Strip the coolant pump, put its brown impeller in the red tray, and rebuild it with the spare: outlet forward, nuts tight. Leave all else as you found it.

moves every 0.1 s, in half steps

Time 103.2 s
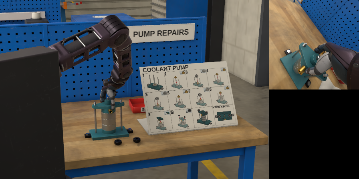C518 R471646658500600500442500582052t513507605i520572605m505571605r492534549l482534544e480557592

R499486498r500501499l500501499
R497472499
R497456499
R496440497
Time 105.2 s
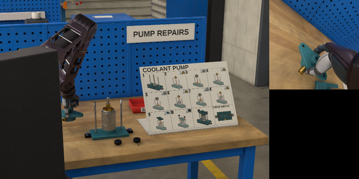C518 R426661669501600500505500600052t512507605i520572605m506571605r492536547l482535543e452561619

R489558501501506502500e506570515
R498542501e505552509
R500528500e503536505
R501514497e499518503
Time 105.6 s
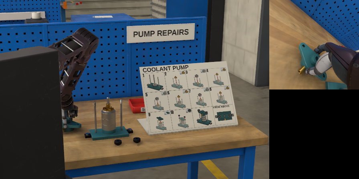C518 R425672670500600500508500600052t513507605i520572605m506571605r491536547l481535543e452573621

R501504497e501512502
Re504508500
R501498497
hold
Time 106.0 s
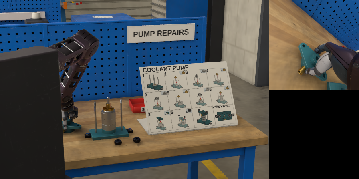C518 R425673670500600500508500600052t513507605i520572605m506571605r491536547l481535543e453574621

hold
R499502498t502520497i499490499m500490498
Rt499500500i500499500m500499500
Rt500498500i500502500m500502500
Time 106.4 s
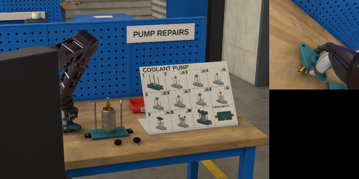C518 R425673670500600500508500600053t513506605i520573605m506572605r491536547l481535543e453574621

Rt500496500i500504500m500504500
Rt501491499i500509500m500509500r500500501l500500501
Rt500493499r500498505l501498504
Rt500498500i500501500m500502500r500499504l500499503
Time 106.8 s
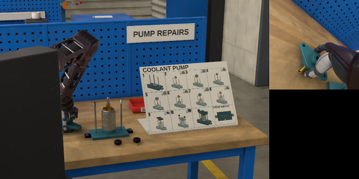C518 R425673670500600500508500600067t513500604i520579605m506578605r491536547l481535543e453574621

Rt500502500i500497500r500499506l501498504
R499492498t500497500i500502500m500503500l500499503
R499480498t500497500r500499504
R499464498r500500502e495466496
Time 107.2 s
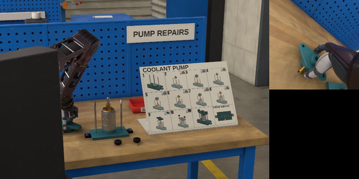C518 R425672670500600500508500600073t513496604i520582605m506582605r491534554l482533549e453573621

R501448497l501500501
R504446495502504499500t500506501i500498500m499498500
R508454494503508501500t500513501i500494501m499494500r500500499l501500500
R515464490502512504500t500507501i500497500m500497500r501500500l500500501
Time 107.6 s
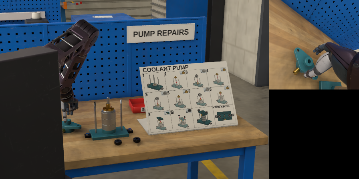C518 R426662669500600501510499599067t513501605i520581606m505581605r491534555l482533549e453564618

R522466486504516507500t500497500i500500499m501500500
R528464485506520508500i500502499m500502500r500500501
R532464483506522508500
R535464481506526508500
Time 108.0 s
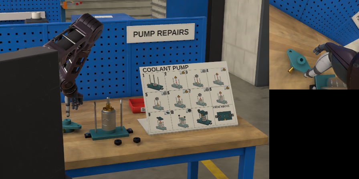C518 R431654667494600505524496597069t513499605i520580605m505581605r492534556l482533550e458558614

R540460477509530509500e515464474
R544456477510534510500e515460469
R546456476511534512500e516460467
R544458477508534511500e520466465
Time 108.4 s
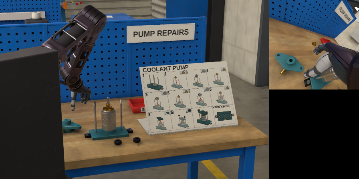C518 R440646662489598514546492589069t513498605i520581605m505581605r492534556l482533550e461550607

R542458478508532511500e527474461
R536464479507528510500e531482461
R531470481506522506500e530490466
R530472484506520506500e525488466
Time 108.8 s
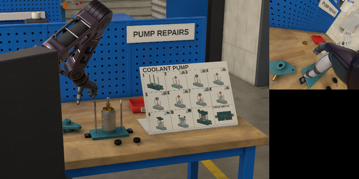C518 R448638658485596522563492577069t513498605i520581605m505581605r492534556l482533550e467545599

R537466480506524508500e528488458
R545464474509528509500e538492448
R550466471510532510500e544500443
R549476474509534513500e543510448
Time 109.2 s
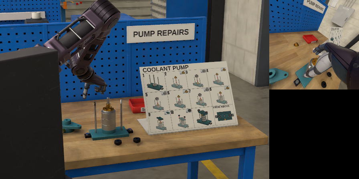C518 R457631654484594532577492563070t513498605i520581605m505581605r492534556l482533550e474544588

R546484476509534513500e540516452
R539492479509530509500e533522464
R529500482506524508500e529526473
R524506485506520506500e527530479
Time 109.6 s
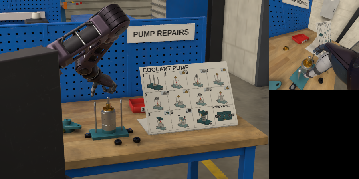C518 R466629649484590541590496544070t513498605i520581605m505581605r492534556l482533550e482548580

R525512487506518506500e525532480
R526518489506520506500e524538485
R524522494506520506500e524544490
R518526500505516504500e520546496
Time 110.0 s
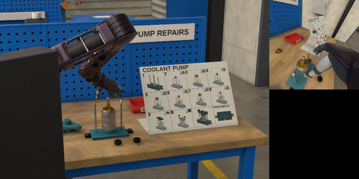C518 R471632647486588546594498533070t513498605i520581605m505581605r492534556l482533550e487555576

R512530505502510504500e511542508
R503532510501506502500
R498528513
R494522510
